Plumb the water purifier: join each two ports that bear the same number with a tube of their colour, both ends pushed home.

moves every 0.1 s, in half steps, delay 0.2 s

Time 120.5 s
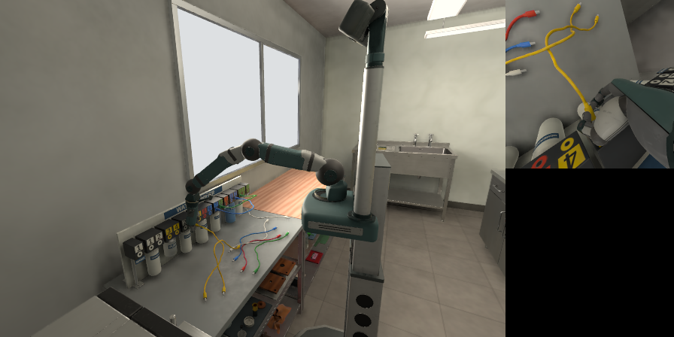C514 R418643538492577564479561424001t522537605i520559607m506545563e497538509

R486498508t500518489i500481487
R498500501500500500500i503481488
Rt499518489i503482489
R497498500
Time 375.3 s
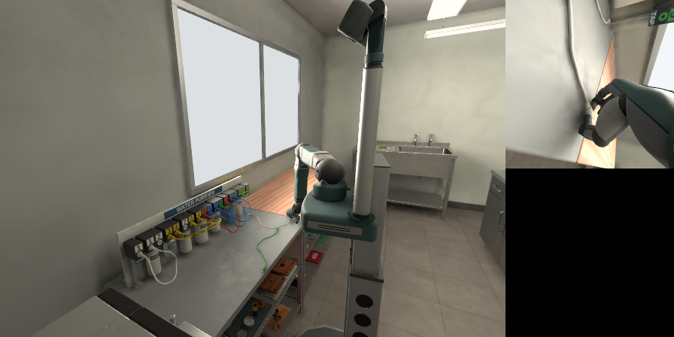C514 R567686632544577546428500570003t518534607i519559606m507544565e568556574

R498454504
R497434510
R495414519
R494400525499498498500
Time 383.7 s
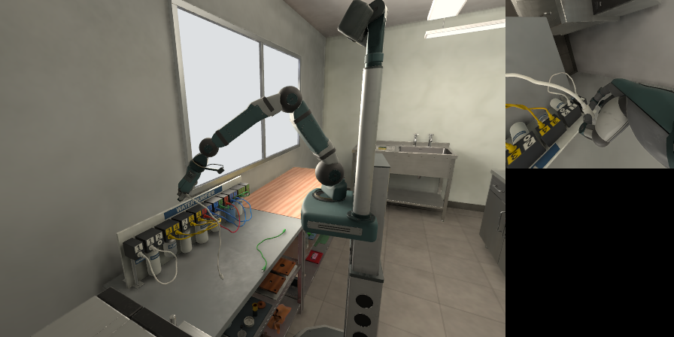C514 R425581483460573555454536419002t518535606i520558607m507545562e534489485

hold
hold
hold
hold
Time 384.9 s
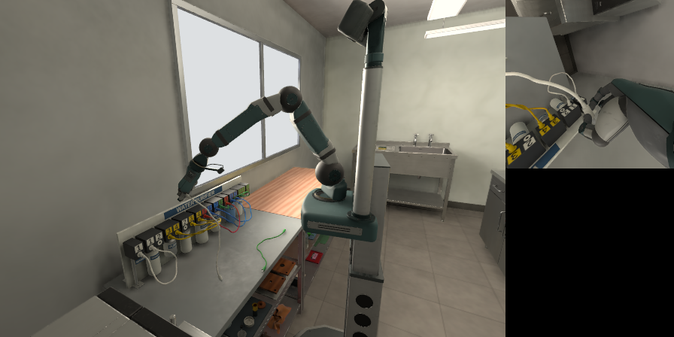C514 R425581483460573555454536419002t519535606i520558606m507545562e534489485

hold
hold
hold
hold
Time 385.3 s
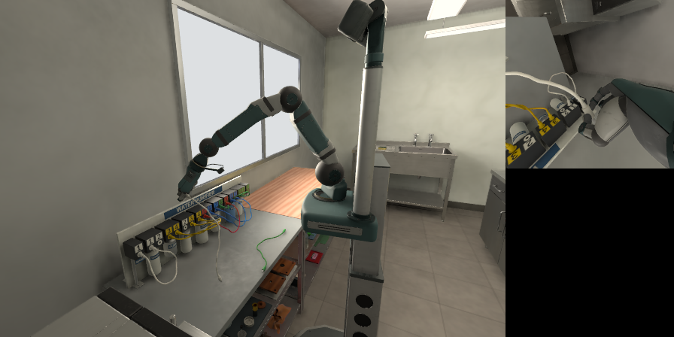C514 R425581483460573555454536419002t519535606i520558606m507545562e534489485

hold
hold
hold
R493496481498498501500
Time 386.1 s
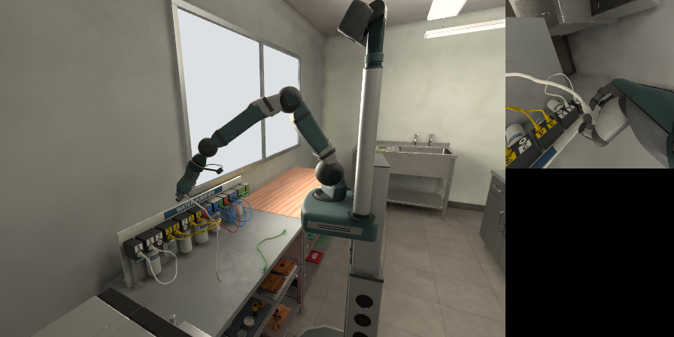C514 R423580478458573553454533417002t519535606i520558606m507545562e533489483

R472488408473508524500t502511494i500490494
R471496406472508522500t502513493i501488493
R471508414473506518500t502516492i502487492
R484538459481506515500t502518490i503485491
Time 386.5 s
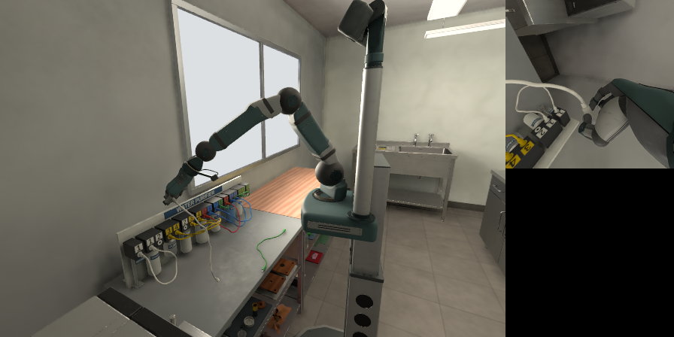C514 R417578460449575543447512416002t519535606i518558606m507545562e531491478

R498564514489508509500t502519489i503483489
R510574555495512504500t502519488i502482488
R512568574498512501500t501516491i502485491
R511562583502512499500t501512494i502488493m500501499
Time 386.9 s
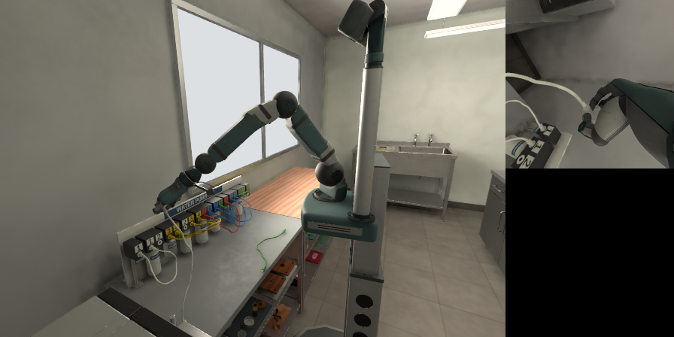C514 R413584453445575537442499418001t520536606i520559606m507545562e528494477

R509558587506510495500t501508496i501492495
R506554589510508490500
R503552592516504485500i497491494m500500501
R503552592520500480500i500492495
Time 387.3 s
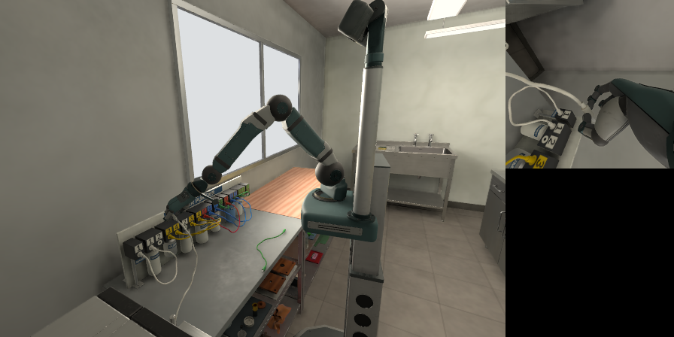C514 R416599471450575543435501424002t520535606i522558607m507546561e522497482

R501552590523494474500t501510495i501491495
R503552586524490472500t500510495
R504556583524488472500t500512494i501489494
R506558579521486471500t500514493i502488493
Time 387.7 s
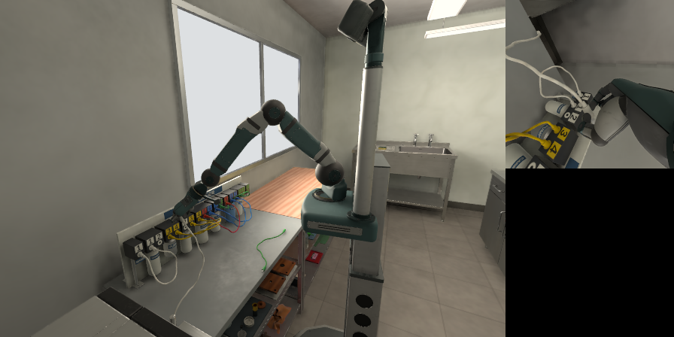C514 R417610489461575554438522425002t520535606i519558606m507546562e516502488

R504562578520486470500
R505566575515486471500t500509495i502491495
R505570575512486470500t500508496i502492496
R503574576510488474500
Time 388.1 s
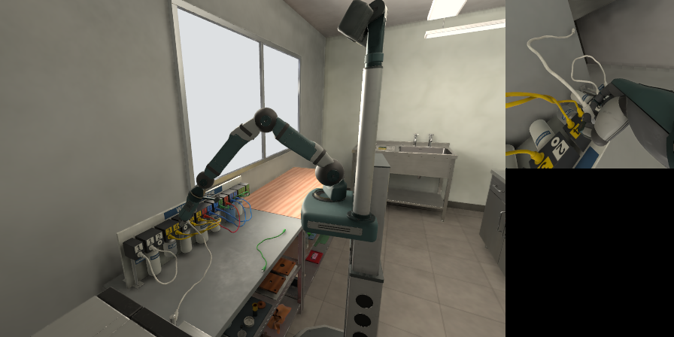C514 R418622505470573561452544424002t520535606i518558606m507546562e509511493

R499572574507492479500i501492496
R492564565505496486500
R483552553501500492500
R478538537500502497500t498510495i501492497
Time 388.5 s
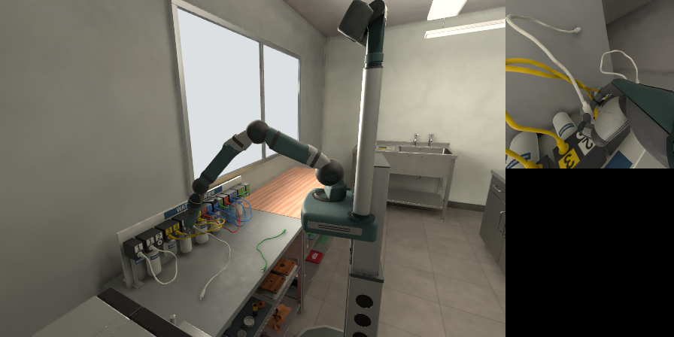C514 R419635519478574564465555424002t521535607i519559606m507546562e503521499

R476526524500502500500
R485512514
R495504506
hold
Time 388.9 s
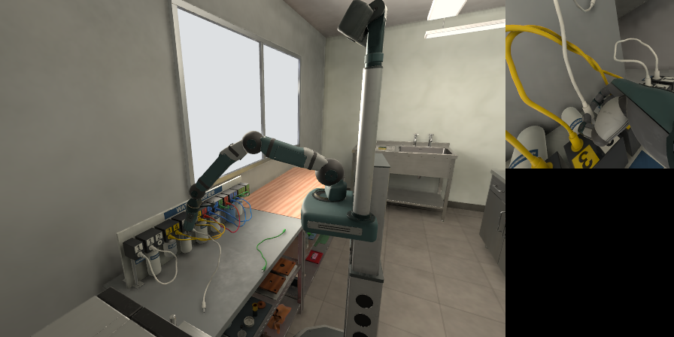C514 R415644527481574565467557425002t519535607i518559607m507546562e498532503

hold
hold
hold
hold
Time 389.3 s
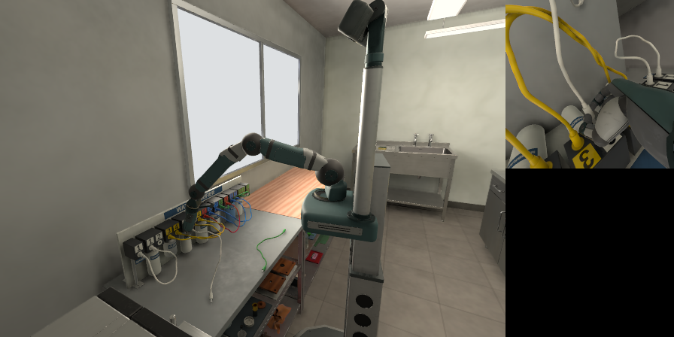C514 R414644528481574565467557425002t518535607i518559607m507546562e498533503

R499498498498500494500
R496496498496502485500
R493496501494504479500
R491496502494506476500
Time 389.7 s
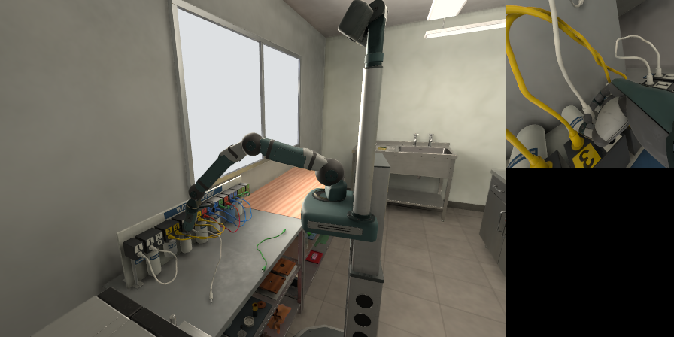C514 R414644527483575564468558425002t518535607i518559607m507546562e497534503

R490496503495504481500
R491496505t501512493i502489494
R489498506t502515492i503487493
R489498509t502517490i503485491
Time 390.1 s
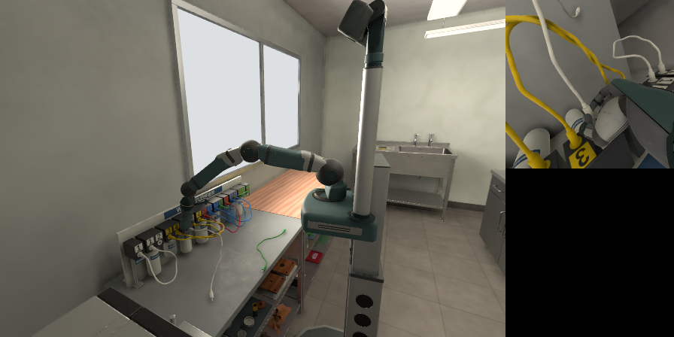C514 R413644527495578562474559424002t518535607i518559607m507546562e495541504

R492502506t502518489i502484490
R495502504t502513492i498488493m500500499
Rt502511494i500489494
R494500502500500500500t502513493i501487493
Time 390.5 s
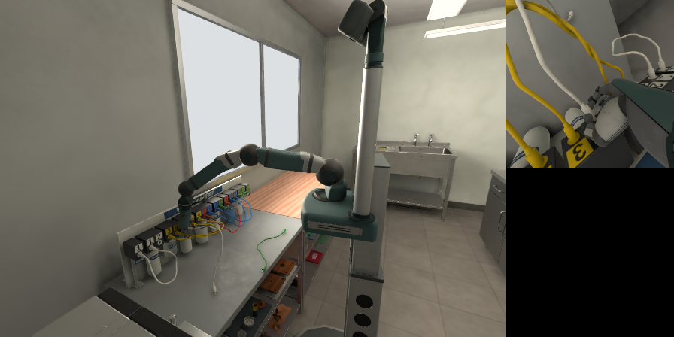C514 R411644528496578562475559424001t518536606i520559608m507546562e495545504

Rt501516491i500485491m500500501
R497500502t501518489i499484490
Rt503519488i498483489
Rt504520487i500481487
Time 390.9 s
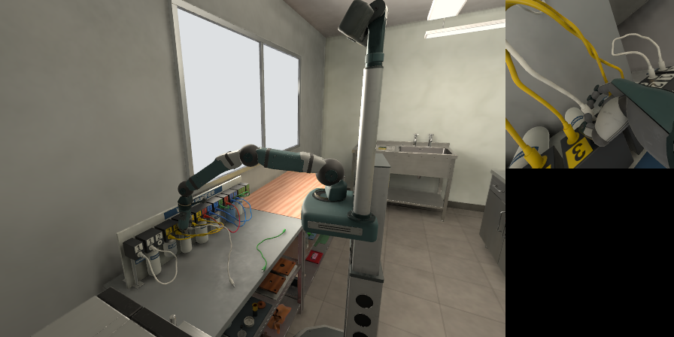C514 R411643529496578562475559423001t518536606i524558607m507546562e495545504

Rt505519488
hold
hold
R503500498
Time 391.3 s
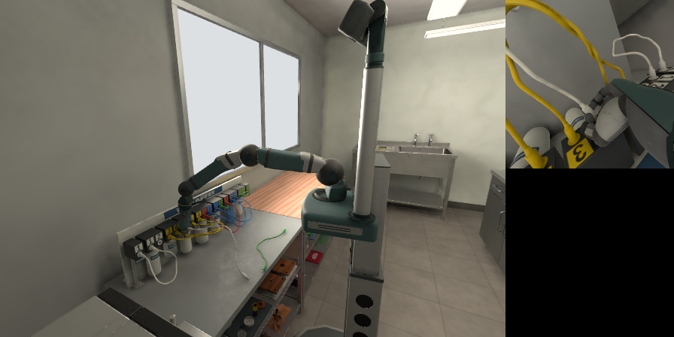C514 R411643528496578562475559423000t518537605i518559608m507546563e495545504

R513500490
R513500490t501519489i504482489
Rt501515492i503485492m500500499
R502498499t501513493i503487493
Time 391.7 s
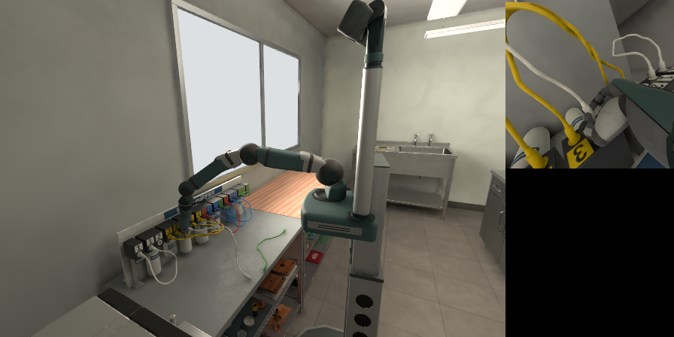C514 R413644528496578562475559423001t519537606i518559607m507546563e495542504

Rt500510495i502490495
hold
Rt501509495
Rm500500501
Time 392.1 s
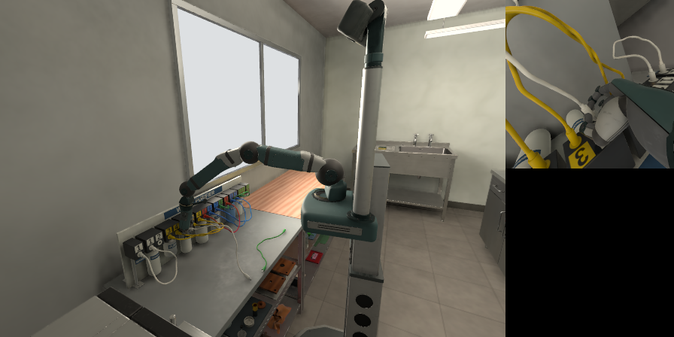C514 R413643527496578562475559423001t517536606i521559608m507546562e495542504

hold
hold
R500502503501502502500
R501506504499506506500
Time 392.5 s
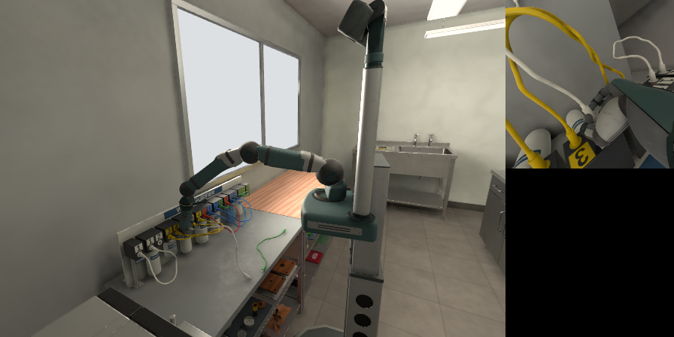C514 R413643527496578562475559423001t517536606i519559608m507546563e495542504

R501508507499508508500
R499506508501508507500
R495504506
R491502507
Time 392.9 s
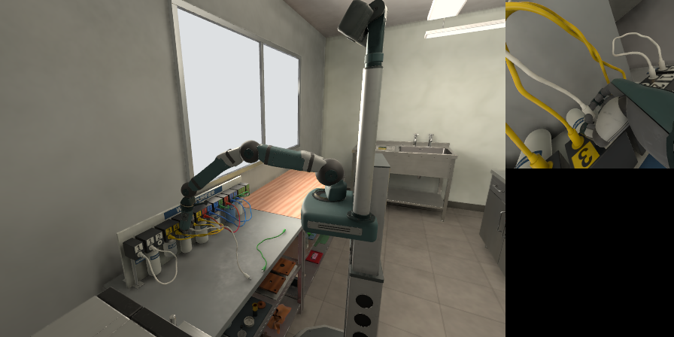C514 R413645529495578562469558425001t517536606i518559608m507546563e496541504

R489500506
R489498506t502511494
R491498505t501513493i502488493
Rt501515492i503486492
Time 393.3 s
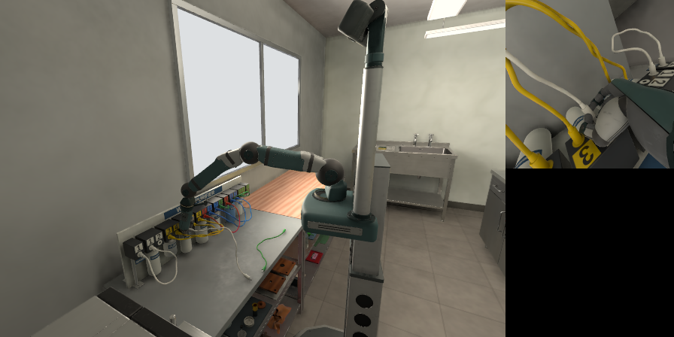C514 R412645529496578562468558425001t518536606i519559608m507546563e495543505

Rt501517490i503484490
Rt502519489i504482489
Rt502521487i505480487
Ri504480487
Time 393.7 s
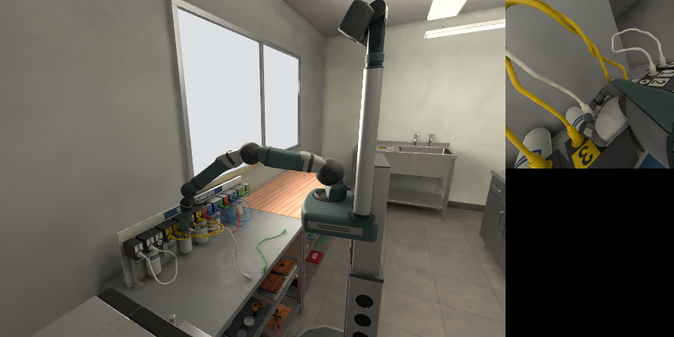C514 R412645529495578562468558425001t518536606i519559608m507546563e495543505

hold
hold
hold
hold
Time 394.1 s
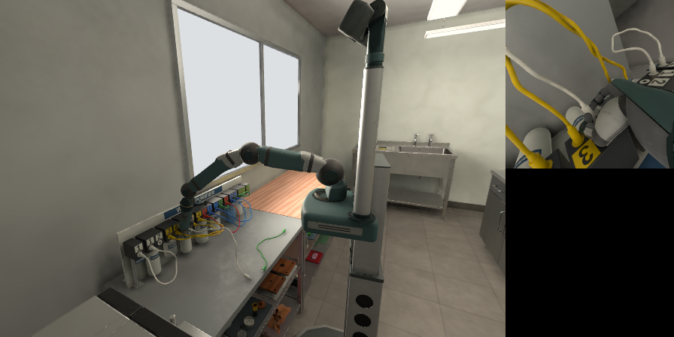C514 R412645529495578562468558425001t519537606i518559608m507546563e495543505

R491496505
R489494506501500502500
R488492504503494508500
R488488501505490514500
R492490496507488515500t501518489i504482488
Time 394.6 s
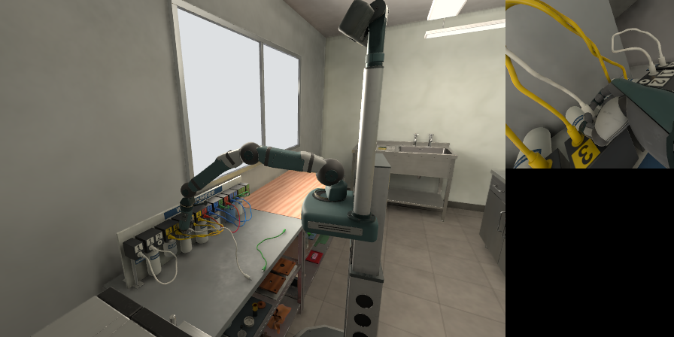C514 R411644530493578563468558425001t519537606i518559608m507546563e495542505

R492486496508488517500t501520487i504480486
R491484495508486517500
R488484497507490515500i504480486
R484486499505494509500
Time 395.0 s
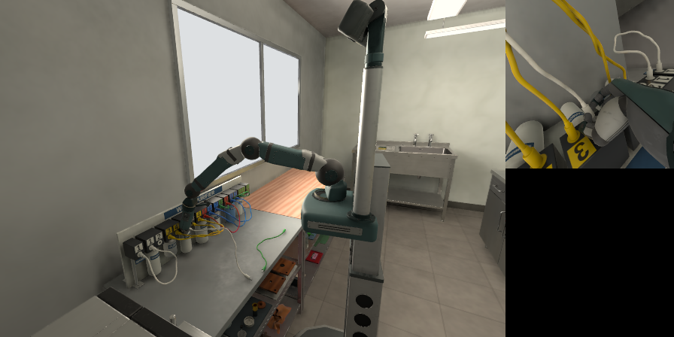C514 R410644530480573565469558425001t519536606i519559608m507546563e497536504

R481488505
R478488507
R477488510
R477490510
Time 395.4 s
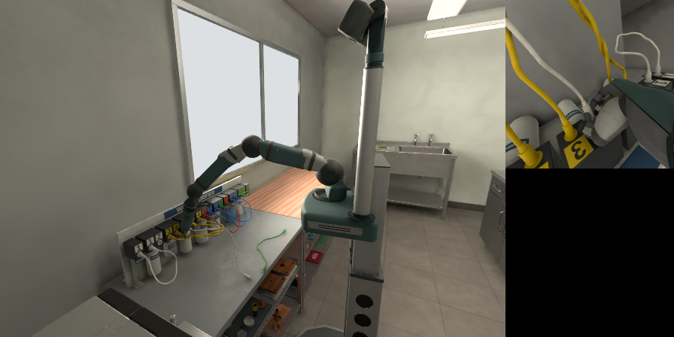C514 R409643530476571566469559425001t521536606i519559608m507546563e497536504

R477490510
R498502501500500500500
hold
Rt499521486
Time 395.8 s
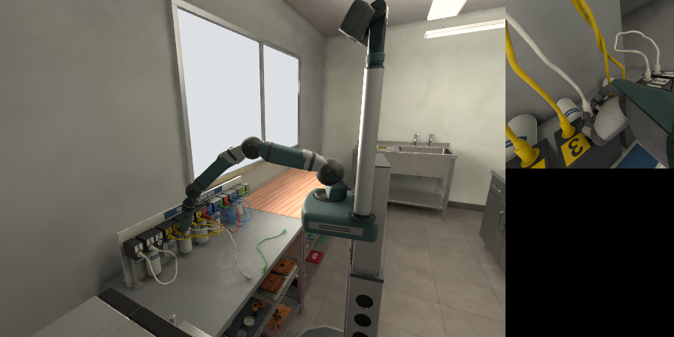C514 R408643530476571566470559425001t522536606i519559608m507546563e497536504

hold
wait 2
R501502502t500517489i503483490
R503502500t500507497i501493497
Rt500499500i500501500
